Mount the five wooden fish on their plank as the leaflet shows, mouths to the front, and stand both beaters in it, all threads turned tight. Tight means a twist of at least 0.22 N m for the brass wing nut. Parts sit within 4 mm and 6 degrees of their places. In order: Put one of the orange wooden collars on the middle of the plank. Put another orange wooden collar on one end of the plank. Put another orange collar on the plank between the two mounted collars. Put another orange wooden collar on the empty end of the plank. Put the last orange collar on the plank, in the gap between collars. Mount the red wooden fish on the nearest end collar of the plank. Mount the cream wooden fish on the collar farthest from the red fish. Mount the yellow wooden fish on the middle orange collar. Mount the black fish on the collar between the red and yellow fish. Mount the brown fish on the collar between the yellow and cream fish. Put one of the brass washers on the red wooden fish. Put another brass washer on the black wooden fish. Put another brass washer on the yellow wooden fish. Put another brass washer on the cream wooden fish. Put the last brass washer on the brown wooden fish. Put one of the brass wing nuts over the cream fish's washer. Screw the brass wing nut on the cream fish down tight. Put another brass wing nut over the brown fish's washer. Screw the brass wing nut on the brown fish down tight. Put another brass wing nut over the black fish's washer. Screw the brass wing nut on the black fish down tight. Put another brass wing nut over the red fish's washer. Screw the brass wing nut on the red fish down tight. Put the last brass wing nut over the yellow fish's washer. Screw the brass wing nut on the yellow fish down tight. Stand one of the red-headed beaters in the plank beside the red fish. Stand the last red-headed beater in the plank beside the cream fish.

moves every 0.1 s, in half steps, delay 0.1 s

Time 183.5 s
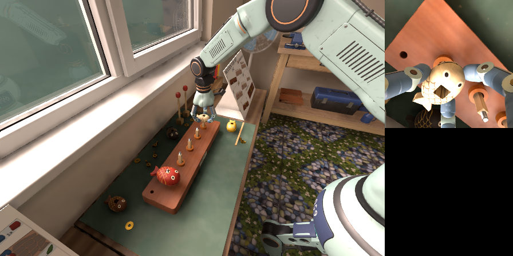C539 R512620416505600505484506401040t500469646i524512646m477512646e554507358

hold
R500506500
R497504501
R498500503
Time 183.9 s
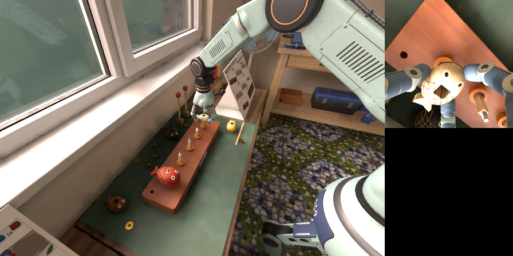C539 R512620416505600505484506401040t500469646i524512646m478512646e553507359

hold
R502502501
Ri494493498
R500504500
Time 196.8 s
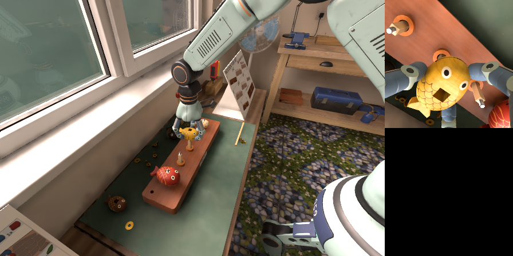C539 R497611379501600501479502402050t500465647i528516646m472516646e550493339

hold
R500500500
hold
R498504503
R495510508
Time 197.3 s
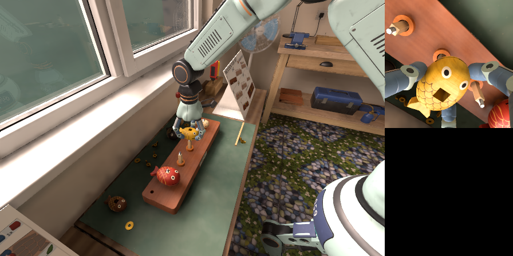C539 R496611379501600501480501402050t500465647i528515646m472516646e550493339

R496516507i494491497m506490497
R499522502
R500520500
R500518500
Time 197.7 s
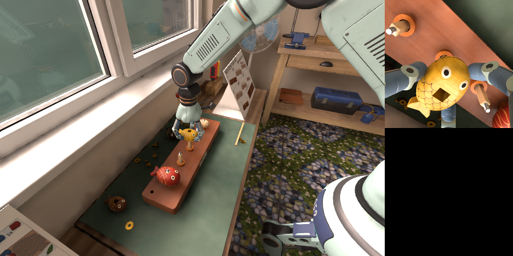C539 R496615380501600501480501402050t500464647i527515646m472516646e548496341

R501512498
R501508498
R500504500i496491497
hold
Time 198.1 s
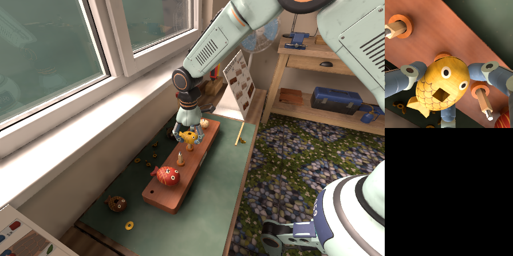C539 R496617380501600501480501402050t500464647i527515646m471516646e548497341

hold
R500516500
R500532500
R500540500
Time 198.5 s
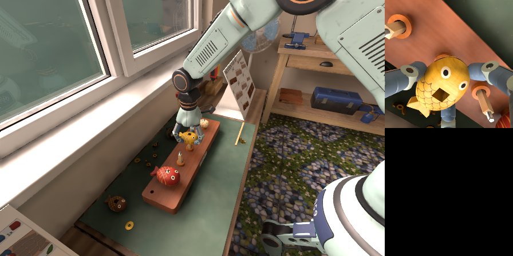C539 R496620380501600501480501402051t500464647i528515646m472516646e546499342

R500536500t500510497i496494498m505493498
R500522500t500503499i499498499m502498499
Rt500499500i501500500m499500500
Rt500497500i503501500m497501500
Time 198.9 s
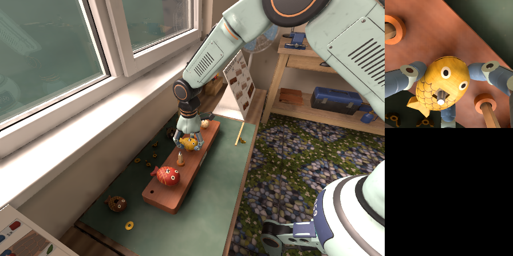C539 R496626380501600501480501402052t500463647i528515646m471516646e545502343

Rt500495500i504502500m495502500
Rt500495500i507504501m493504500
Rt500498500m495503500
hold
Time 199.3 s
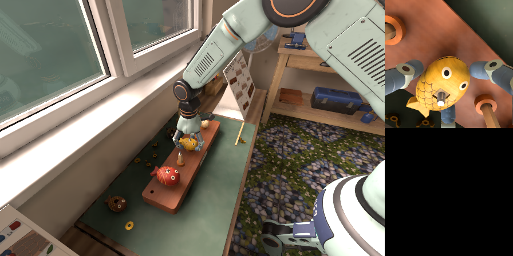C539 R496626380501600501480501402063t500458647i533518646m466519646e545502343

hold
Ri500501500
Ri500501500
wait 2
R498472503500512500500
R493444510500526500500t500495500i505503500m495503501
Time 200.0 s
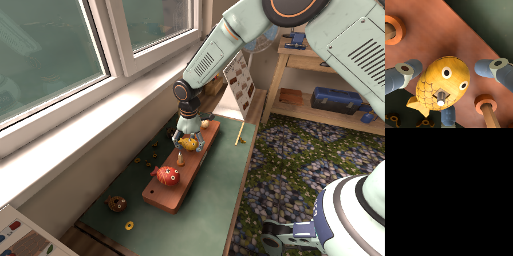C539 R496625380501600501478501402066t500459647i535520647m464520646e546501343

R476440532500546500500
R457452558500564500500m496503500
R440484580500576500500
R430510595500578500500
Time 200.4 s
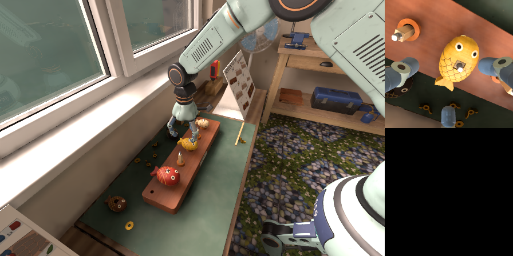C539 R489614389501600501442501418076t500454647i540523647m460523647e545505346

R431536594500552500500
R439550587501522503500
R456558564501506503500
R473558537
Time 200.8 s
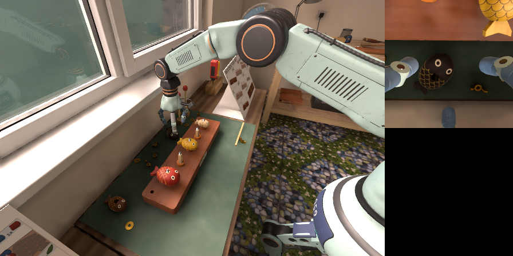C539 R475621408501600499419500441077t500454647i540523647m460523646e538534357

R487538516
R497514505
hold
hold
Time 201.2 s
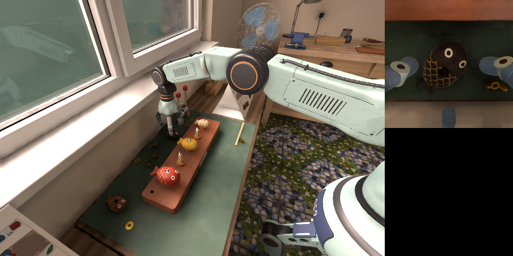C539 R473628411501600500419500441077t500454647i540523647m460523646e537541358

R502522501502500501500
R503544499t500505500i496498500m504498500
R503552499
R500546500t500505500i496498500m504498500
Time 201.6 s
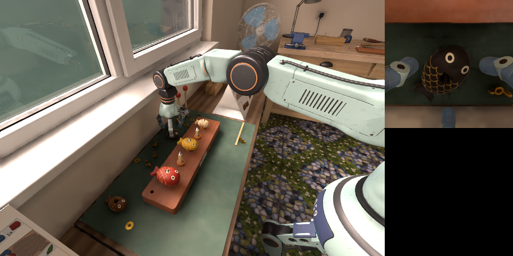C539 R473634411500600500419500441073t500456647i539522647m461522646e537545359

R500530500t500505500i496497500m504498500
Rt500505500i496497500m504498500
Rt500505500i496497500m504498500
Rt500505500i495498500m504498500
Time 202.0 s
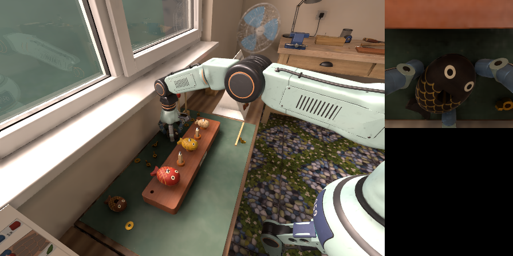C539 R473639411500600500419500441062t500462647i534520647m465520646e536548359

Rt500501500i499500500m504497500
Rt500502499i498499499m502499499
Rt500506498i493495498m507496498
Rt500511497i487492496m511493497
Rt500512497i486491496m513492496
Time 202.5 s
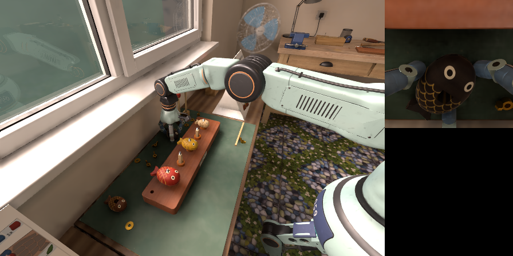C539 R473639411500600500419500441059t500463646i532519646m468519646e536547359

hold
Ri489491497m511492497
hold
Rm509491497
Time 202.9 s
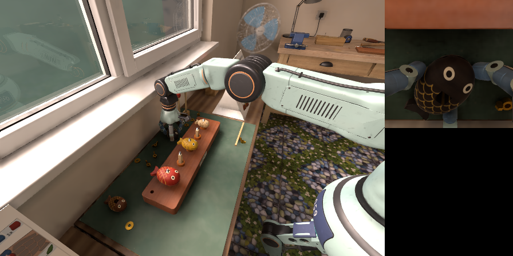C539 R473639411500600500419500441056t500463647i530519646m470519646e536547359

hold
R500496500
R501476498500496500500
R501452496500490500500i491490496m509491497
R504426483500480500500
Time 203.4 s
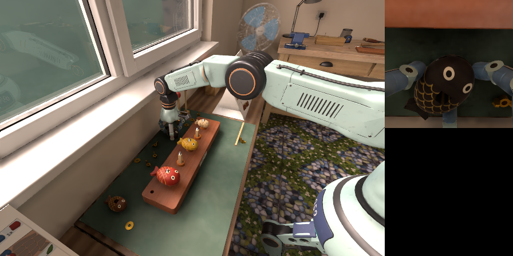C539 R473634411500600500421500438056t500463647i530519646m470519646e537542358

R511412464500470500500
R517414442500466500500
R522426423500464500500
R525444411498462499500i491490497m508490497
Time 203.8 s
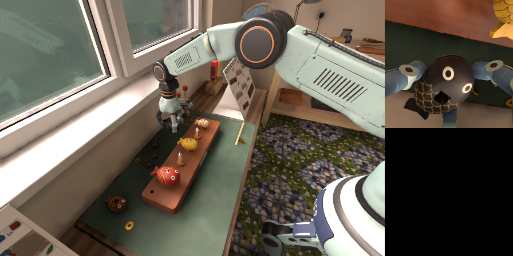C539 R477616399499600501439500421056t500463647i530518646m470519646e540517351

R527458403499464497500
R528470399499464497500
R527476396498464499500
R528484399498464499500
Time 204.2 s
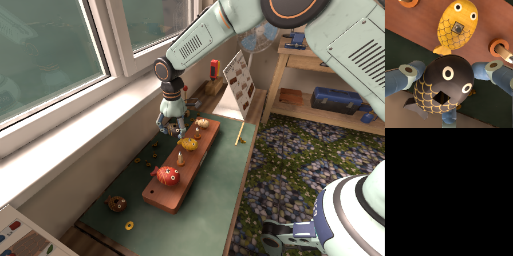C539 R483609377499600501463501407056t500463647i530518646m469518646e545498338

R527492403499466497500
R520502425499474497500
R513508451498484499500i492490497m508491497
R507508478
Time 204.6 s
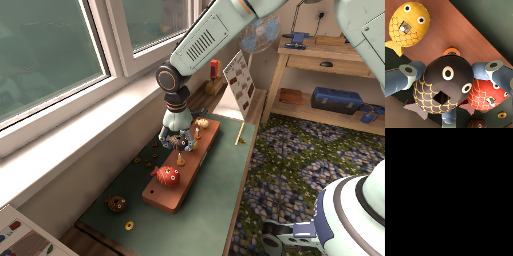C539 R487609361500600501482501402056t500463647i530518646m469518646e548491330

hold
hold
R497504501
R496510499i493490497m507490497
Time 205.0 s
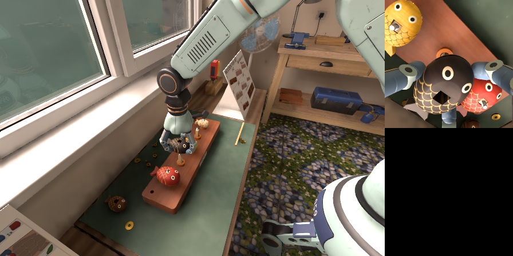C539 R488610360500600501482501402056t500463647i531518646m469518646e547491330

R496516499
R498522499
R500522500
R500516500
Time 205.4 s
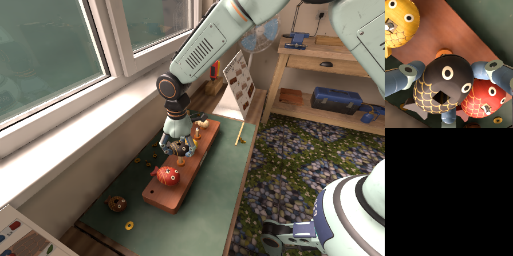C539 R487614360500600501482501402056t500462647i531517646m469518646e545494331

R500512500
R500508500
Ri494490498m506490498
hold
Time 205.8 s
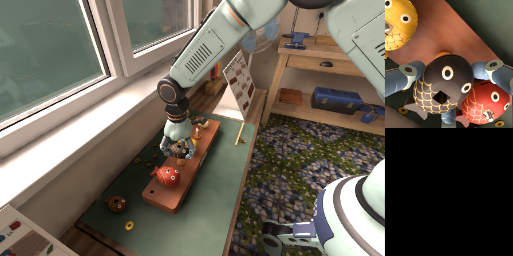C539 R487616360500600501482501402056t500462647i531517646m469518646e545495332

hold
R500518500
R500538500
R500546500
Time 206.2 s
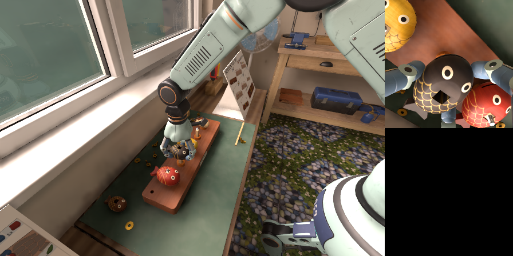C539 R487620360500600501482501402056t500462647i531517646m469517646e543497332

R500542500t500510497i495493498m505494498
R500526500t500503499i498498499m501497499
Rt500499500i501500500m499500500
Rt500497500i503502500m497501500
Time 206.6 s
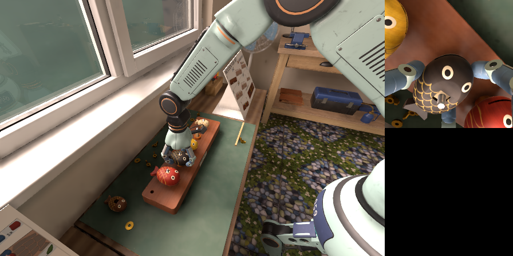C539 R487626360500600501482501402058t500461647i531518646m469518646e541500333

Rt500495500i505502500m495502500
Rt500495500i507504500m494504500
Rt500497500i505503500
Rt500499500i502502500m498502500
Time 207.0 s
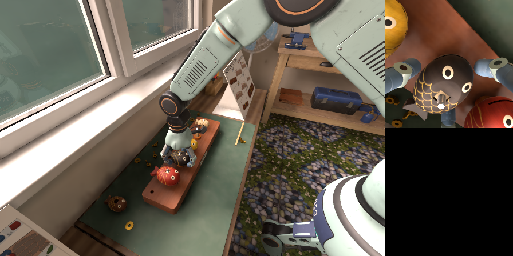C539 R487626360500600501482501402070t500456647i537521646m463521646e541500333

Rt500501500
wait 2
R498472499m499500501
R493442496m500500501
R474428481501500503500t500504499i495497499m505497499
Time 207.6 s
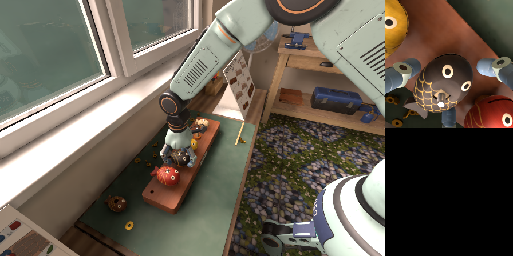C539 R487622360500600501482501402071t500457647i538521646m462522646e543497332

R452432464t500503500i498499500m503499500
R427456447499500502500t500505499i495497499m505497499
R408484435499500502500t500500501i500500501m499500501
R405508430499500504500t500499500
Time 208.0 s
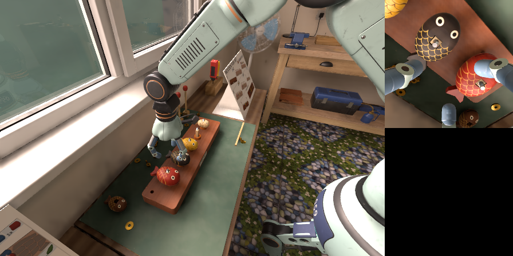C539 R474610351498600501482500402063t500461646i534519646m466520646e540497325

R405520430
R405532430499500504500
R405540433
R408548435499500504500
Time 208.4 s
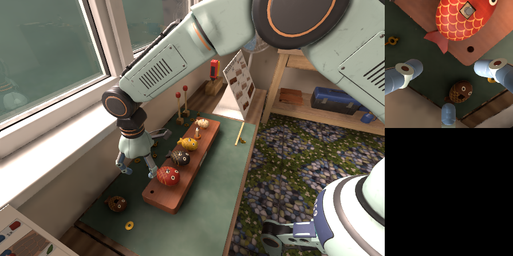C539 R453614335496600501482500402065t500459646i535520647m465520647e528512319

R414556441498500506500
R435558457
R460554474499500504500
R483534489
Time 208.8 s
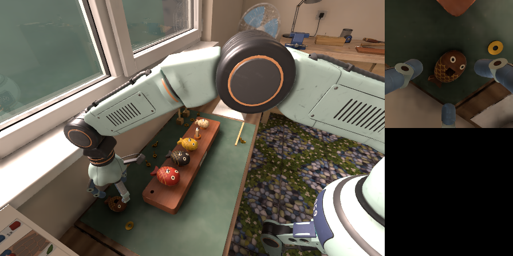C539 R437626324495600500482499402065t500459646i535520647m465520647e520531314

R495512497
hold
hold
R499522502500498493500
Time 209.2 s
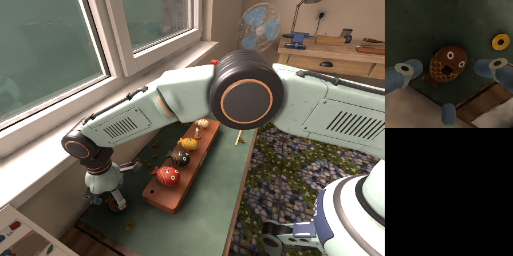C539 R436629323493600500482499402065t500459646i535520647m465520647e519532314

R500544500499498487500t500505500i495497500m505497500
R500554500499498490500
R502548501t500505500i495497500m505497500
R502528501t500505500i495497500m505497500
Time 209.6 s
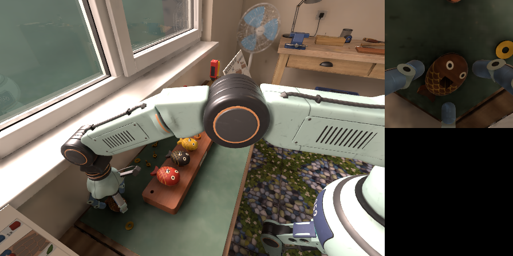C539 R436638323500600500484500401057t500463646i531518647m468518647e517546313

Rt500505500i495497500m505497500
Rt500505500i495497500m505497500
Rt500505500i495497500m506497500
Rt500503499i495498498m505498498
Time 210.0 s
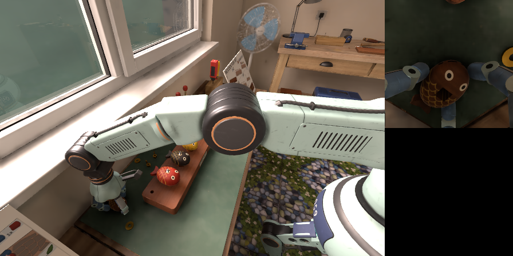C539 R436640323500600500484500401048t500467647i527516647m472516648e517547314

Rt500506498i491495496m510495496
Rt500510496i486492494m514492494
hold
Rt500512496i490492496m510491496
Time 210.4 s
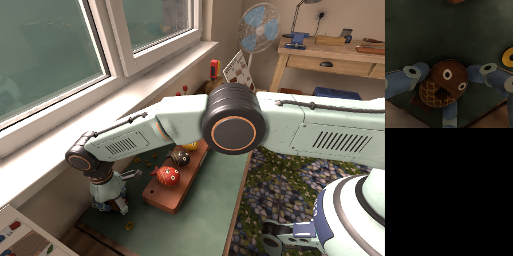C539 R436640323500600500484500401044t500467646i524515646m476516646e517547313

Rm508491496
Rt500511496i492491496
hold
R500496500
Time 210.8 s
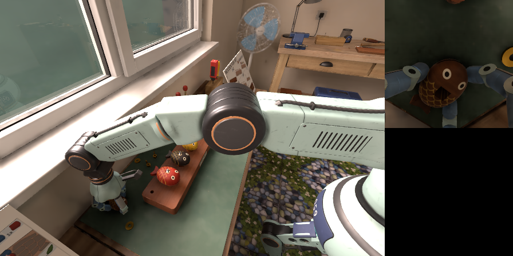C539 R436640323500600500484500401044t500466646i523515645m476515646e517547313

R502472501
R506446506t500512497i493491497m507491496
R521424526
R541416546
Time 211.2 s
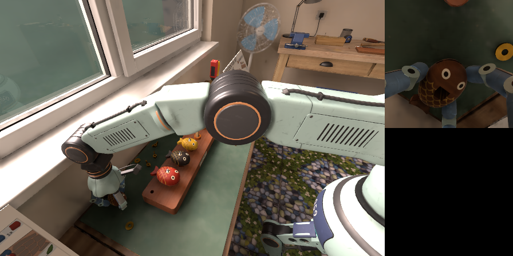C539 R438630325499600500484500401044t500466646i524514646m476514646e519536315

R558426564
R569440577501502498500i494491497m506491497
R575454583
R577462584499500497500
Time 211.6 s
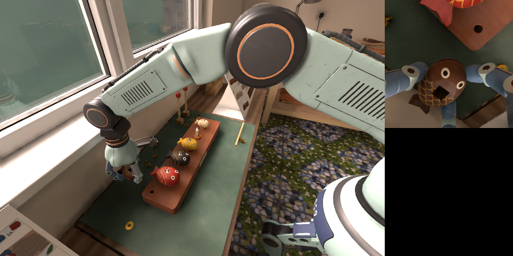C539 R452616341499600500483500401044t500465647i524514646m476514646e528514323

R578470585
R578474585
R579478588502500497500
R579482588
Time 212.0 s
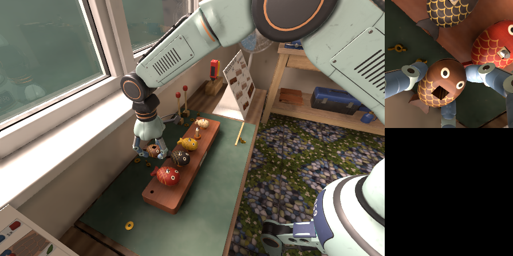C539 R470610360500600500483500401044t500465647i524514646m476513646e538502331

R579486588i495491497m505491497
R581488589
R579492588501502498500
R580496586
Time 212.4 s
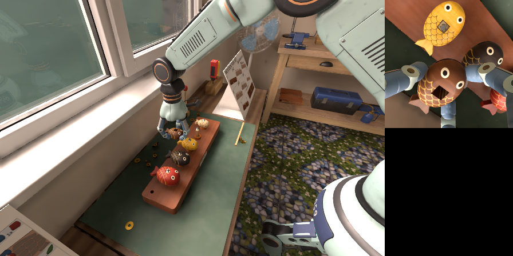C539 R487608380500600501482501402044t500465647i524513646m476513646e547496339

R578502585
R573510581501500498500
R554522559
R533528534
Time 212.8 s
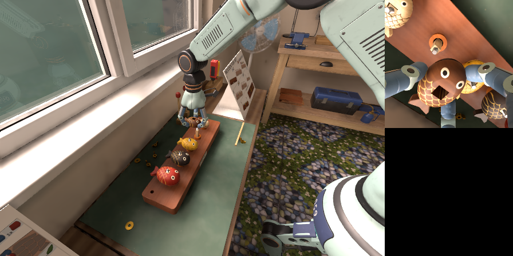C539 R503610396501600501482501402044t500465647i524513646m476513646e553496347

R513520513501500498500
R502506504
hold
hold
R500504500
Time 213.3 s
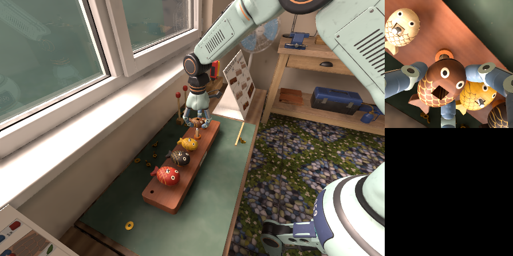C539 R504613398502600501482502402044t500465647i524513646m476513646e553498349

R497510501t500514496m504491498
R497516501
R500520500
R500520500
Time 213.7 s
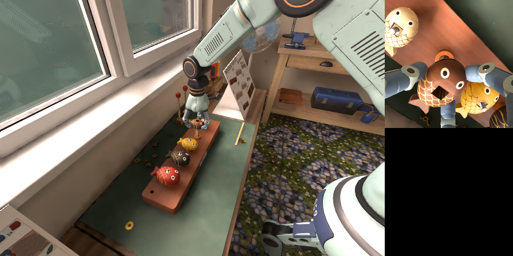C539 R504616398502600501482502402044t500465647i524513646m475513646e552499350

R500516500
R500512500
R500508500
hold
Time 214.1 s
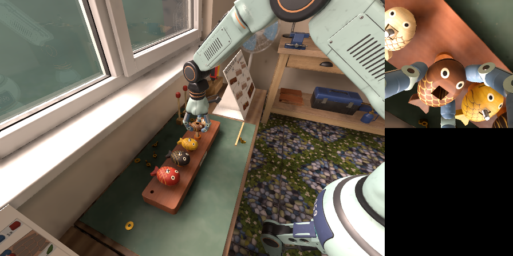C539 R504619398502600501482502402044t500465647i524513646m475513646e551501350

hold
hold
R500516500
R500532500
R500536500
